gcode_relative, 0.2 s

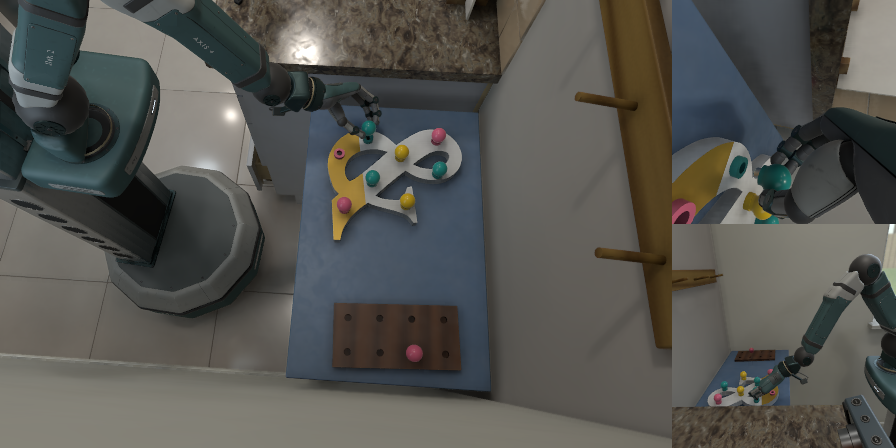R 620 135 76, 67 -37 -64, 48 88 0, 25, tips 15 27 124, 24 67 125, 6 67 125. Base. Camera 633 -366 895, -5 31 -95, 99 16 0

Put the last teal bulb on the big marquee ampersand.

G91 G1 X0.3 Y0.7 Z-6.3 A0.2 B-0.1 C0.0 S11.1
